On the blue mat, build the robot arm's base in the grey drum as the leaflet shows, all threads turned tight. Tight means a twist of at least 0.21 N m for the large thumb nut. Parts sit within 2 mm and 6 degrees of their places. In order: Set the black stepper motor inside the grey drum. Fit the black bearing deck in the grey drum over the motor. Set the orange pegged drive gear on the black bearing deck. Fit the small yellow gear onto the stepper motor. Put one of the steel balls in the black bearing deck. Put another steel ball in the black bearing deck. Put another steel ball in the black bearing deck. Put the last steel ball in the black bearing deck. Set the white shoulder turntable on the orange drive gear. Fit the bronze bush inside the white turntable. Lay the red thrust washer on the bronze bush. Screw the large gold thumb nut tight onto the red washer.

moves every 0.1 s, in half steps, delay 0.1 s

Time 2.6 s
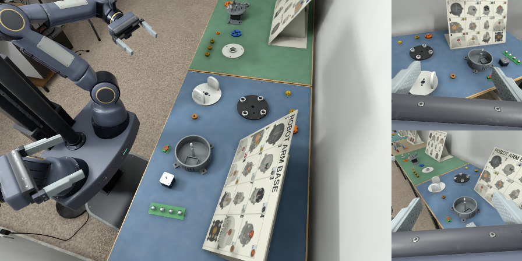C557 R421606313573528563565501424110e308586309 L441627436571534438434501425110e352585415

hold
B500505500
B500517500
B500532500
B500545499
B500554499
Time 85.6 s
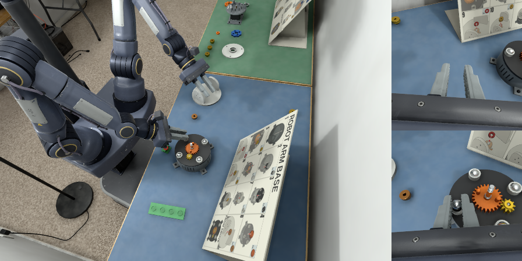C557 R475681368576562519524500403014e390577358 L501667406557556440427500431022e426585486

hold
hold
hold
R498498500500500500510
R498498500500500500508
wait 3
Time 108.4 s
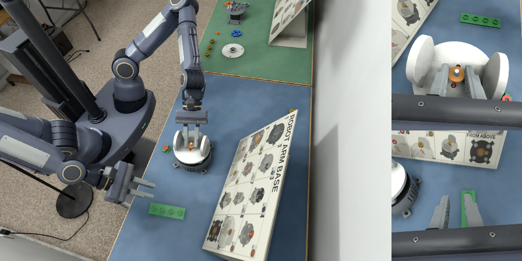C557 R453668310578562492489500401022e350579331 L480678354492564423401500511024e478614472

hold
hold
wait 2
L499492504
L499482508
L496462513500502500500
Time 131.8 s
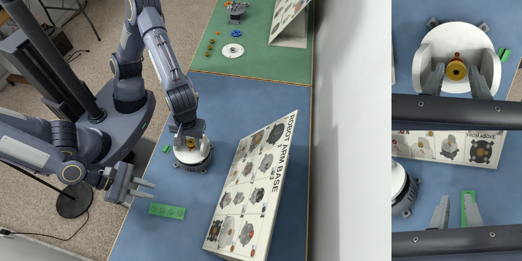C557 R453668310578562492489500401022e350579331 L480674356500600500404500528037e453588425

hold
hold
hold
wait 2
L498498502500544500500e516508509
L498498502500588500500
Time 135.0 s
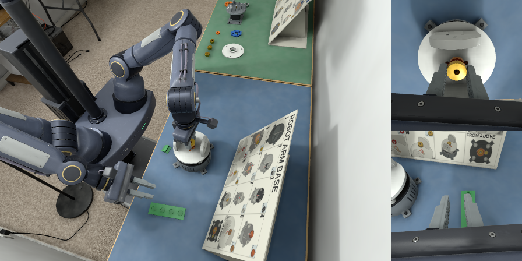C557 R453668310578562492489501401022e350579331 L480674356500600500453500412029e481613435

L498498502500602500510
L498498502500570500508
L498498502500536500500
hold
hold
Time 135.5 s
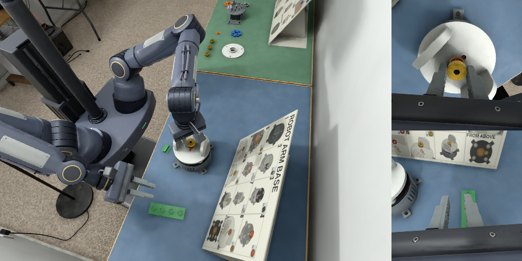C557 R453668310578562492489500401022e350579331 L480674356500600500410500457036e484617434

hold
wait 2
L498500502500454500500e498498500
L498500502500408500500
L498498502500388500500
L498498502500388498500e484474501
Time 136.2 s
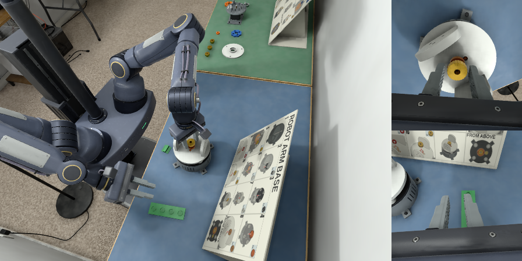C557 R453668310578562492489500401022e350579331 L480675356500600500429500430037e483616434

L500498502500386498500
L500498502500384500500
L498498500500386500500
L498498502500386500500e483478497
L498498502500388500500
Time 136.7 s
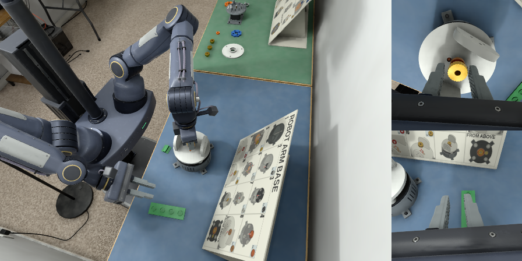C557 R453668310578562492489500401022e350579331 L480675356500600500525500403037e477608434

L500498502500386500500
L498498500500388500500
L498498500500386500500e481480495
L498498502500386500500
L500498502500386500500
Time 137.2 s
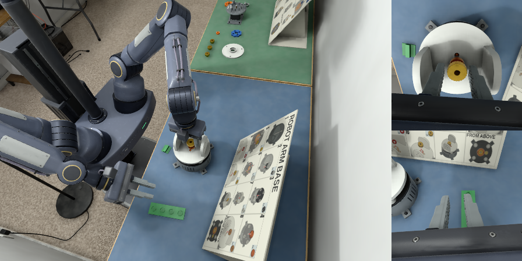C557 R453668310578562492489500401022e350579331 L480674356500600501596500472037e472602433

L498498502500386500500
L498500502500388500500e482484493
L498498502500388500500
L498500502500386500500
L498498502500388500500
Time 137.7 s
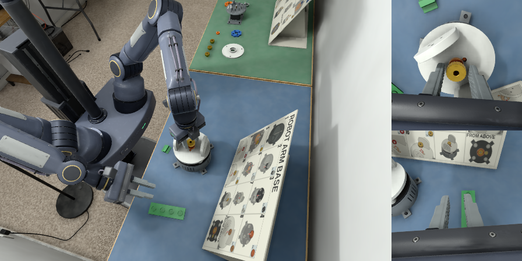C557 R453668310578562492489501401022e350579331 L480675356499600500572500569037e467597431

L498498502500386500500e480486491
L498498500500388500500
L500498500500388500500
L500498502500386500500
L498498502500388500500
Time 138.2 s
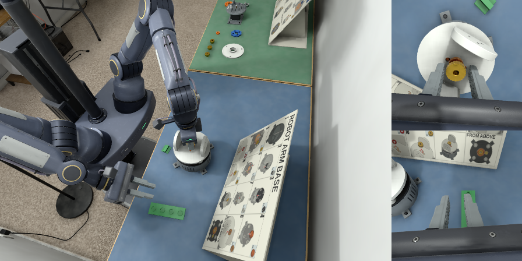C557 R453668310578562492489500401022e350579331 L480674356499600500476500597037e460592428

L498498502500388500500e478490490
L498500502500386500463
L498500502500388500500
L498498500500394498500
L498498502500432498500
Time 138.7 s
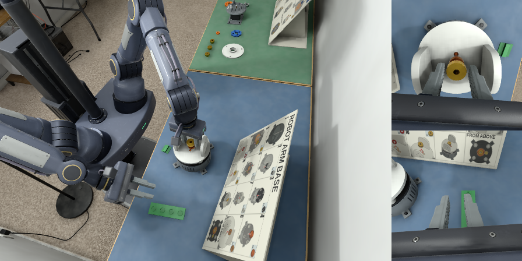C557 R453668310578562492489500401022e350580331 L480675356499600500404499529037e454589425

L498498502500476500500
hold
hold
hold
hold
L498498502500546500500e518506507
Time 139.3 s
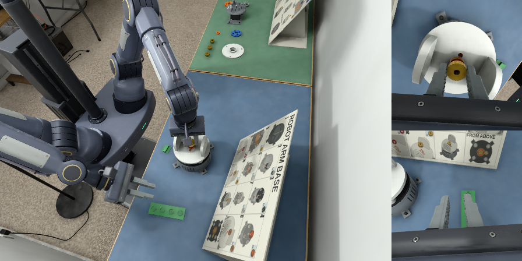C557 R453668310578562492489500401022e350580331 L480675356500600499400500499029e451588424

L498498502500592500500
L498498502500614500500
L498498502500616500500
L498498502500614500500
L498498502500614500500e527516514
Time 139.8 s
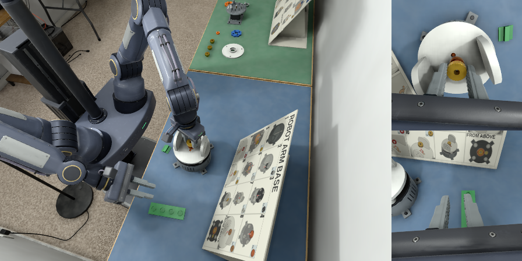C557 R453668310578562492489500401022e350579331 L481675356500600500433500574029e456590426

L498498502500614500500
L498498502500612500500
L499498504500614498500
L499498504500612498500e527518514
L499498504500614500500
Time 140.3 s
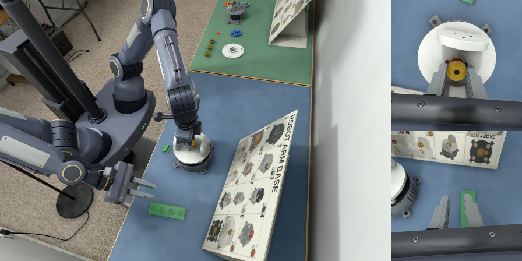C557 R453668310578562492489500401022e350580331 L481675356501600500530500595029e462594429

L499498504500616500500
L499498504500612500500
L499498504500612500500
L499498504500614500500e526524508
L499498504500612500500
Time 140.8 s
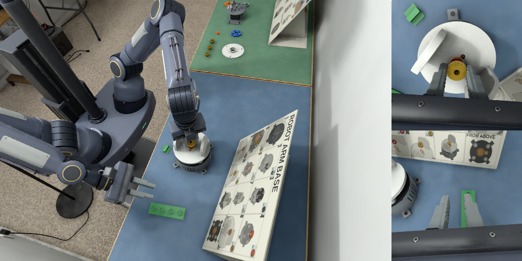C557 R453668310578562492489501401022e350580331 L480675356500600499598500521029e469598432

L499498504500614500500
L499498504500614498500
L499498504500614498500e525526506
L499498504500612498500
L499498504500614498500
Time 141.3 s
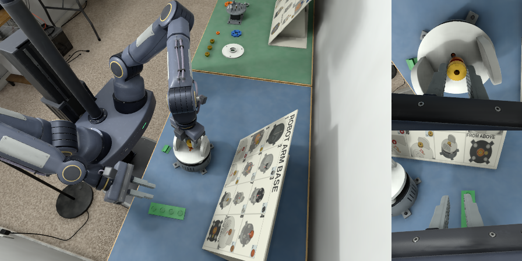C557 R453668310578562492489500401022e350580331 L480675356500600499567500426029e475605434

L499498504500614498500
L499498504500616498500e523530504
L499498504500612500500
L499498504500612500500
L499498504500614500500
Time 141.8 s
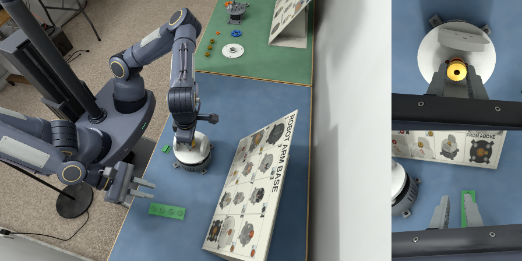C557 R453668310578562492489501401022e350579331 L480675356500600500470500405029e480612435

L499498504500612500500e518530501
L499498504500606500510
L499498504500574500508
L498498502500536500500
L498498502500512500500
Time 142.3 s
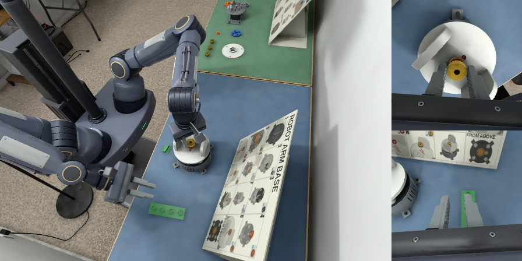C557 R453668310578562492489500401022e350579331 L480675356500600500409500460038e484618434

hold
hold
hold
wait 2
L498500502500454500500
L498500502500406500500e490482502
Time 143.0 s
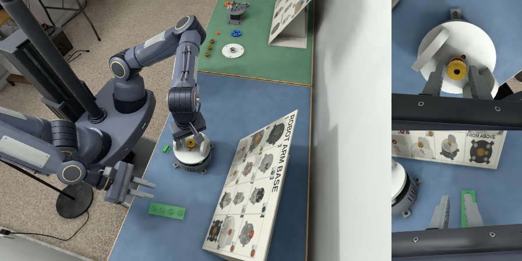C557 R453668310578562492489500401022e350579331 L480675356500600500408500462037e484618434

L498498502500388500500
L498498502500386500500
L498498500500388500500e484476499
L498498500500386500500
L500498500500388500500
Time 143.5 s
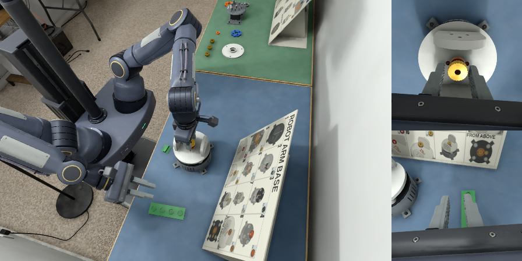C557 R453668310578562492489501401022e350579331 L480675356500600500478500402037e480612435

L500498502500388500500e481476497
L498498502500384500500
L498498502500386500500
L498498502502388500500e482480493
L498498502500388500500
